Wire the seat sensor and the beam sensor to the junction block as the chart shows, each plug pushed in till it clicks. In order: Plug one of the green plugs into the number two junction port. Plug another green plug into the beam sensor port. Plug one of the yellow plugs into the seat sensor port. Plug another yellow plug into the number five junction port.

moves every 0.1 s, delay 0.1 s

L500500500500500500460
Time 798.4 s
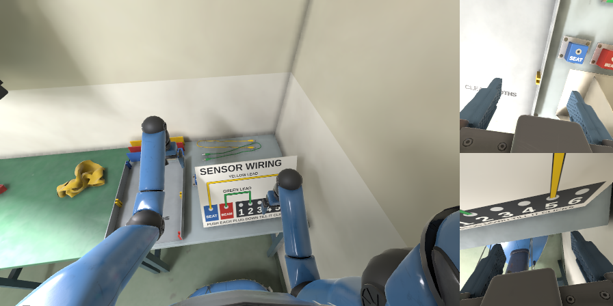C552 R549692326500600500599500513094e554659250 L438672366500600500599500513094e443639290 E493551

L494506498498501500460
L484516496495502501460
L474525493492503501500
L468529490489504501500
L467528486487505500460
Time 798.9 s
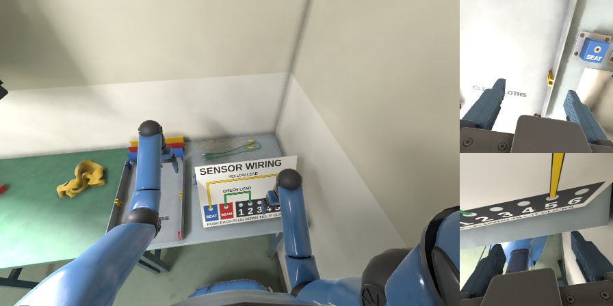C552 R549693326500600500599500513094e554659251 L429681364499599490600502510077e441638291 E493551

L469524483485505498464
L475517484487503498500
L482511487490502498500
L490506492494501499500
hold
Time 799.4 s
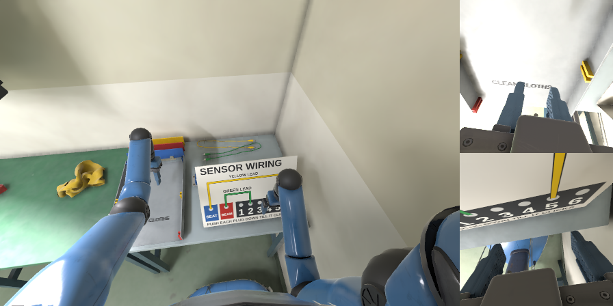C552 R549693326500600500599500513094e554659250 L416691356501594467600500503034e433632297 E493551

hold
hold
hold
B501501497
B502505490
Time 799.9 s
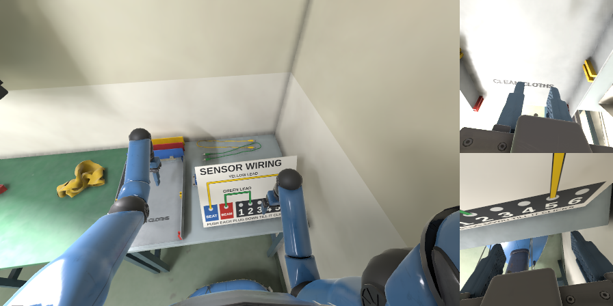C552 R549693326500600500599500513094e554659251 L415692356501594467600500503034e433631297 E493551

B504510480
L499500500 B506514469
B509518460
B511522452
B512526444
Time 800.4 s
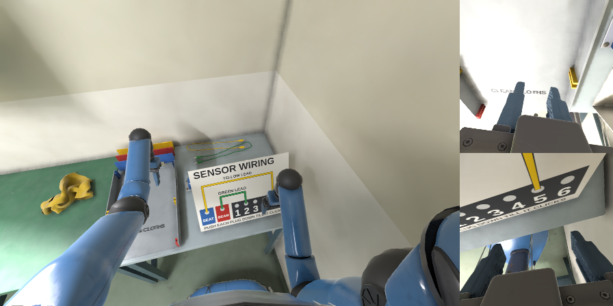C551 R549692326500600500599500513094e555659251 L415691356501594467600500503034e433631296 E493551

B514529437
B516531432
B517532427
B517533424
B517534423
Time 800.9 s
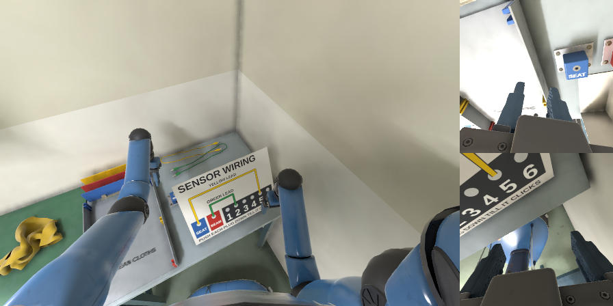C552 R549692326500600500599500513094e555659252 L416691356501594467600500503034e433631295 E493551

B518535422
B518534424
B517533427
B515531431
B514529435
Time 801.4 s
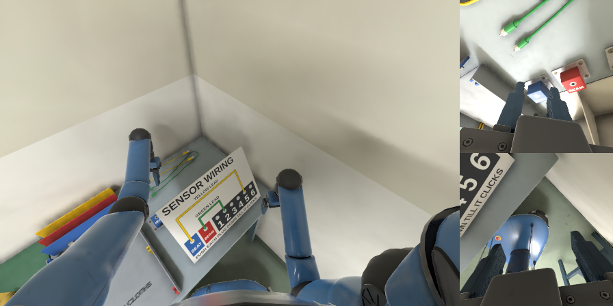C552 R550692326500600500599500513094e556659251 L416692356501594467600500503034e433631295 E493551

B513526442
B511523449
B509519458
B507515467
B505511476
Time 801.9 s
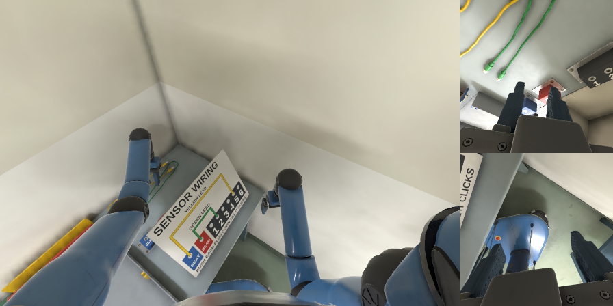C552 R550693326500600500599500513094e555659251 L416692355501594466600500503034e433631296 E493551

B502506487
hold
hold
hold
hold
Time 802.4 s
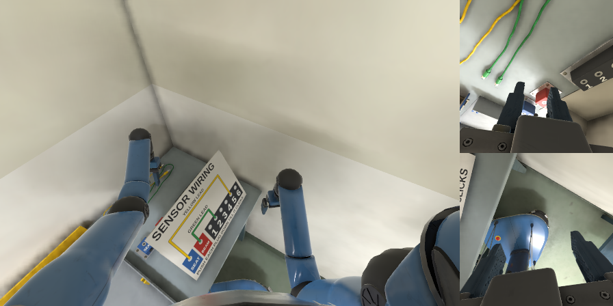C552 R549693326500600500599500513094e554659251 L415691356501594467600500503034e433631297 E493551

hold
E501500
E514500
E541500
E574501
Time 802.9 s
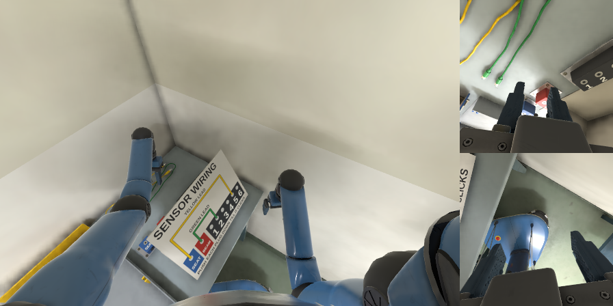C552 R553693325500600500600500510094e555659249 L420692358500594467600500499034e435631299 E495551

E600501
E609501
E597501
E568500
hold
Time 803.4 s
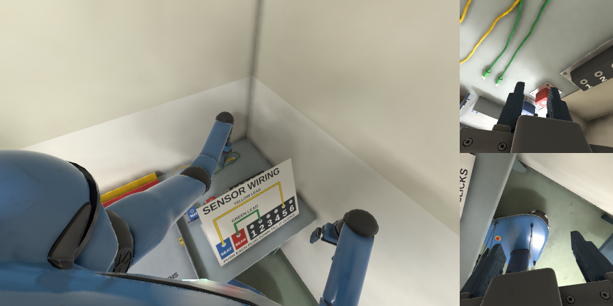C552 R594692288500600500592500460094e558659220 L494691382483594471587500450034e479631323 E524551

hold
hold
hold
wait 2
L497500500500501501500
L485504502498507504500
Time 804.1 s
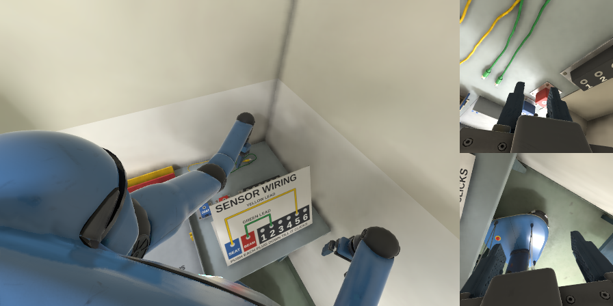C552 R598692280500600500588500452094e557659216 L507691382481594473582500443034e487631325 E529551

L471509503497513507500
L462515500496515509500
L458521495494515510500
L458524490493514510500
L460525485492512509500
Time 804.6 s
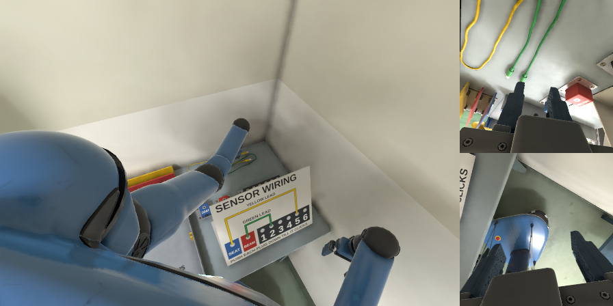C552 R598692280500600500588500452094e557659216 L491698382463588472567505426034e485632325 E529551

L463525481491510508500
L467525479491509507500
L474520482493507506500
L482514486495504504500
L491506493
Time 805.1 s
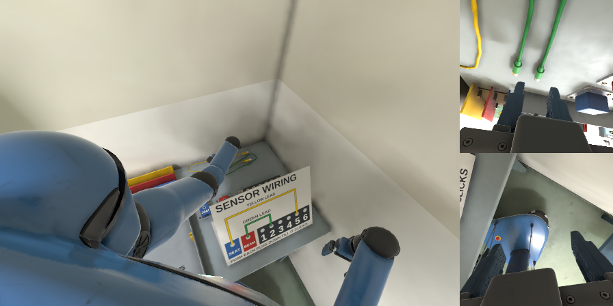C552 R598692280500600500588500452094e558659216 L472712372445577468552501414034e480637321 E529551

L497502497
hold
hold
hold
hold
L500504500500501500490
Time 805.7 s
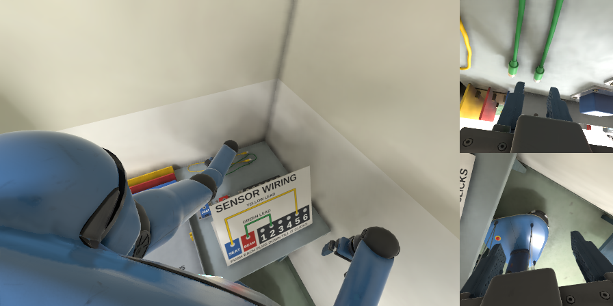C552 R598692280500600500588500452094e557659216 L470714370444575467551500414034e479638320 E529551

L500510500500502500500
L500512501
L500511501
L500509501
L500507500
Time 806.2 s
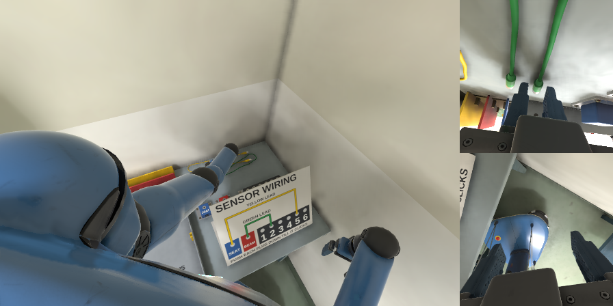C552 R598692280500600500588500452094e557659216 L469719370443575467549500413024e481635324 E529551

L500504500
hold
hold
hold
L500501500500500500476
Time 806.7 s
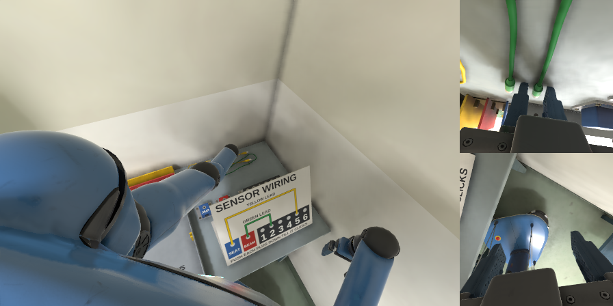C552 R598692280500600500588500452094e557659216 L470720371443575468549500413024e482631327 E529551

hold
hold
hold
hold
hold
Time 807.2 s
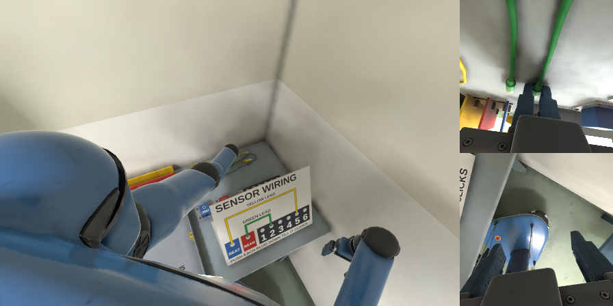C552 R598692280500600500588500452094e557659216 L470720371443575468549500413012e482632327 E529551

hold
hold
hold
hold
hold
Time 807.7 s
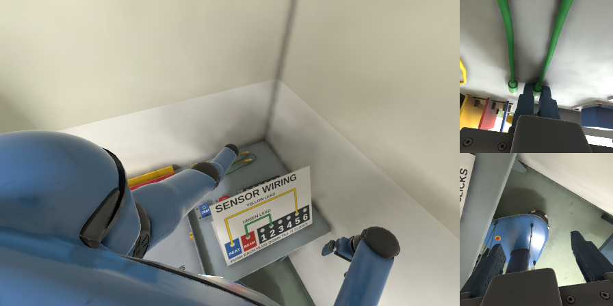C552 R598692280500600500588500452094e557659216 L470720371443575468549500413012e482632327 E529551

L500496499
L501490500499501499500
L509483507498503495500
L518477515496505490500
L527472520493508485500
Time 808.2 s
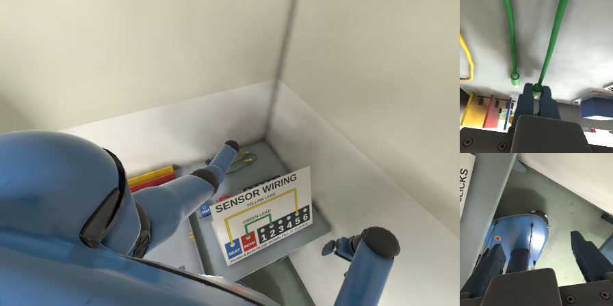C552 R598692280500600500588500452094e558659216 L473714373446578468546496412012e481635323 E529551

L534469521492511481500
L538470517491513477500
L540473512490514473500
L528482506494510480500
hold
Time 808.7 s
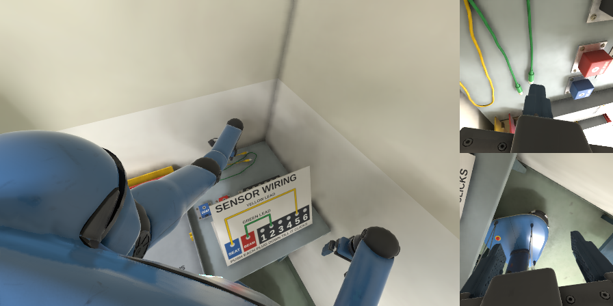C552 R598692280500600500588500452094e557659216 L492699382473589464517468407000e483629329 E529551

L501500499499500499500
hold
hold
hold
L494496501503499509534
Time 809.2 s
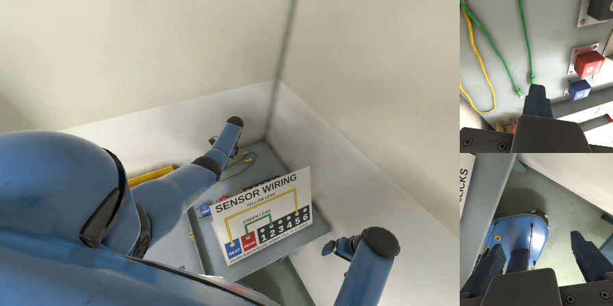C552 R598692280500600500588500452094e557659216 L493698382475590463515466407000e483628330 E529551

L487495500507498518500
L481505497510496523500
L477517492512495524500
L477526485510496521500
L478531480507496516500
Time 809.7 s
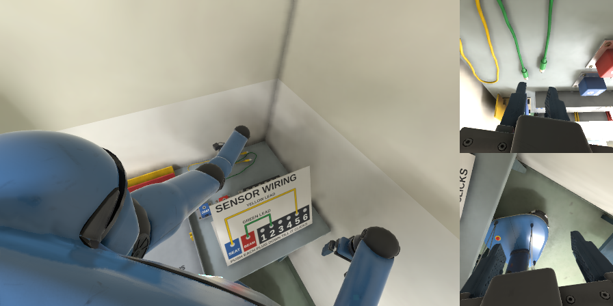C552 R598692280500600500588500452094e557659216 L484702380446580474530489405034e486631325 E529551

L483527481505497510500
L488519485503499506500
L494510492501500503500
hold
hold
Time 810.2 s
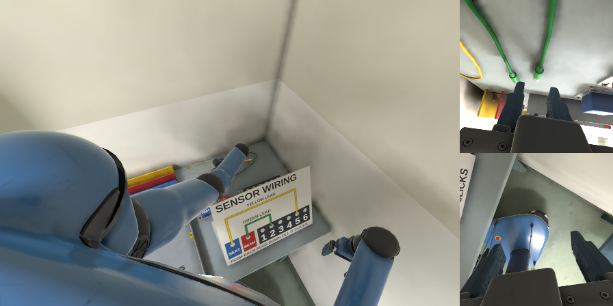C552 R598692280500600500588500452094e558659216 L477713372436573477534500406034e486637320 E529551

hold
L499505500501500498489
L498511500501499497500
L499512500501499498500
L500511501
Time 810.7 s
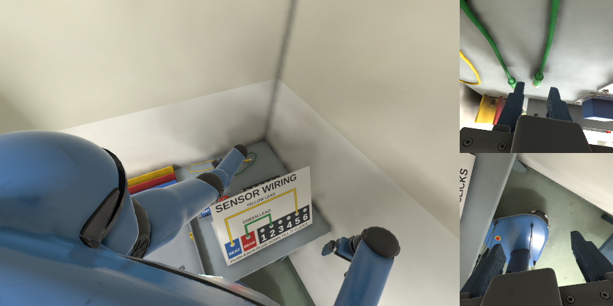C552 R598692280500600500588500452094e558659216 L477716373438575477534500406030e485636320 E529551

L500509500
L501506500
hold
hold
hold
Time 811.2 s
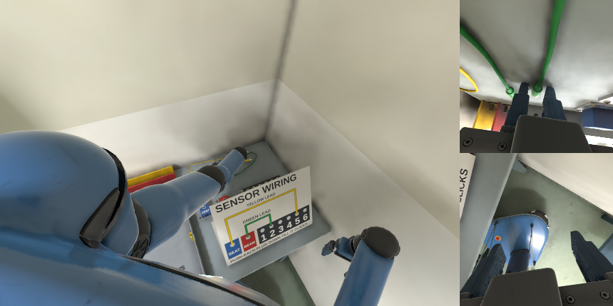C552 R598692280500600500588500452094e557659216 L477720373438575478534500406023e487632324 E529551

L500501499500500499477
hold
hold
hold
hold
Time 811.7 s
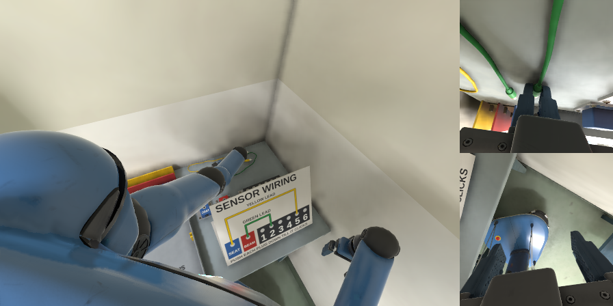C552 R598692280500600500588500452094e557659216 L477720373439576478534500406011e486633323 E529551

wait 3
L499495500
L501489501499501500500
L508482507497502496500
L517476513495504492500
L525471516492506487500
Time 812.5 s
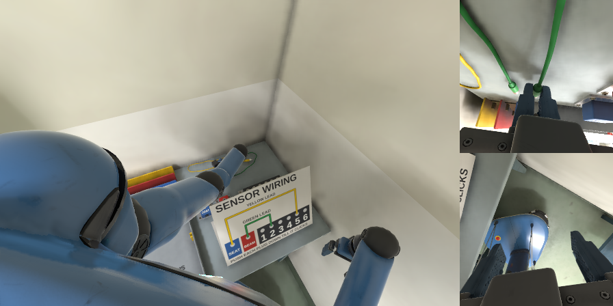C552 R598692280500600500588500452094e558659216 L479715374440577477533497406011e485636321 E529551

L532468517489508482500
L536469513488511477500
L538473508488512474500
L536480502488512472500
L535484498489511471500
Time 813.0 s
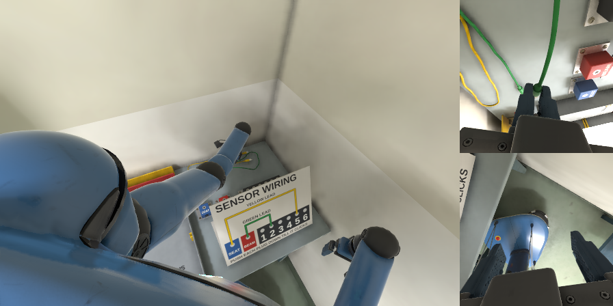C552 R598692280500600500588500452094e557659216 L496699381467589469509470405011e486630327 E529551

L534489493491511471500
L533492491493511470500
L532495488493511469500
L531497486494510469500
L529501483496510469500
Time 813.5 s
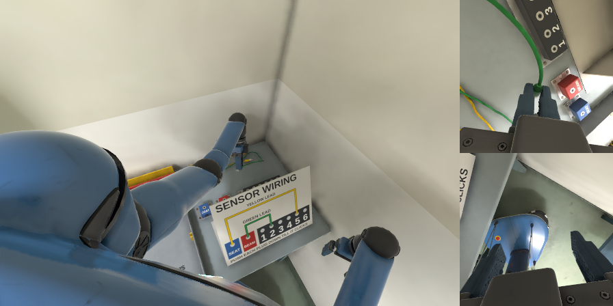C552 R598692280500600500588500452094e557659216 L515693378510590457467462413011e483629328 E529551

L527505481498509469500
L524512478500508469500
L520520475502508470500
L513522478503505477500
L506520483502503486500
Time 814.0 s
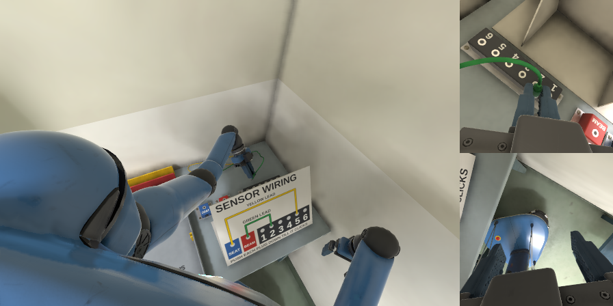C552 R598692280500600500588500452094e557659216 L530698367549571449436490424011e479636322 E529551

L502512490501501494500
L501504497501500498500
hold
hold
hold
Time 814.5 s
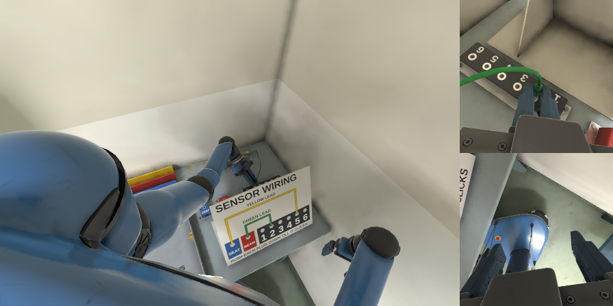C552 R598692280500600500588500452094e557659216 L532703362557565450433500425011e477639319 E529551

L500502499
L500505499
L500505500
L500504500
L500504500
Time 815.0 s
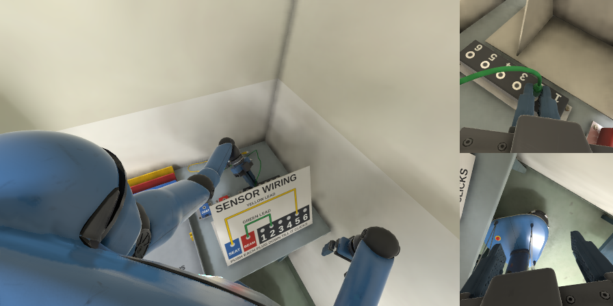C552 R598692280500600500588500452094e557659216 L532705362557565450433500425011e477639320 E529551

L500505500
L499506500
L499507500
L500509500
L500510500
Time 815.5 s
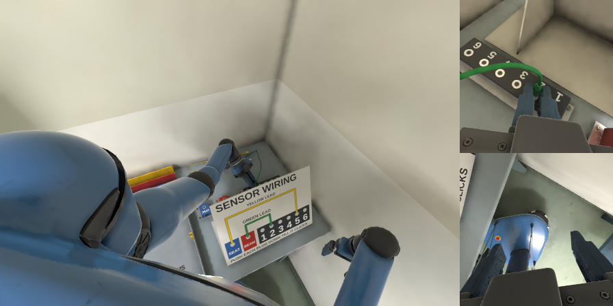C552 R598692280500600500588500452094e558659216 L532707363558564449433501425011e478637322 E529551

hold
hold
hold
L500503500
L500501500500500501516
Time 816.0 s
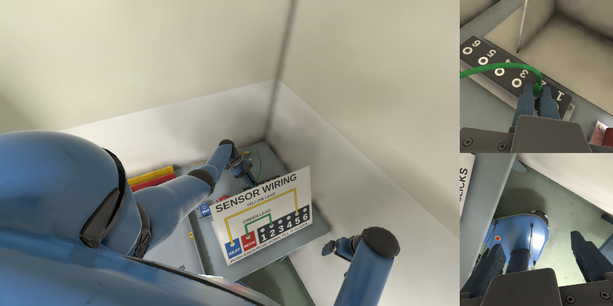C552 R598692280500600500588500452094e558659216 L532708363557564449433501425011e478636324 E529551

L500501500500500501500
hold
hold
hold
hold
